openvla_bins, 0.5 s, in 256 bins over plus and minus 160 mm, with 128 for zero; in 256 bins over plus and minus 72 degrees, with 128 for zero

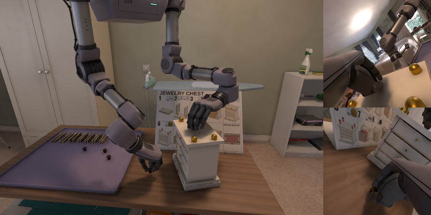R -44 237 715, -1 91 42, 94 -13 31, 10, tips 16 32 124, 22 59 125, 5 56 125, -12 41 57, -27 39 52. L 114 69 671, -43 90 -6, 64 36 68, 0, tips 16 -41 123, 21 -56 125, 5 -56 125, -12 -56 122, -30 -58 110. Base. Camera 1329, -2 -94 -35

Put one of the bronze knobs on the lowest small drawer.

132 124 127 155 143 147 0 128 128 128 128 128 128 128 128 128 128 128 128 128 128 128 128 128 128 128 128 128 91 128 128 128 128 128 128 128 128 128 128 128 128 128 128 128 128 128 128
